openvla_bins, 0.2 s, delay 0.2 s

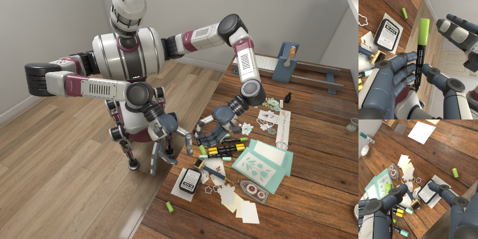R 7 116 628, 53 84 14, -85 53 2, 38, tips 0 -29 145, 23 101 131, 0 27 146, -23 101 131. L 77 65 702, -73 66 21, -66 -59 -47, 6, tips 0 14 144, 23 -10 147, 0 -10 147, -23 -10 146. Camera 714, -3 -71 -71

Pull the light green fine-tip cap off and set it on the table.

140 121 131 128 144 117 76 128 128 128 128 128 128 128 128 128 128 128 128 128 128 128 128 128 128 0 128 128 128 128 128 128 128 128 128 128 128 128
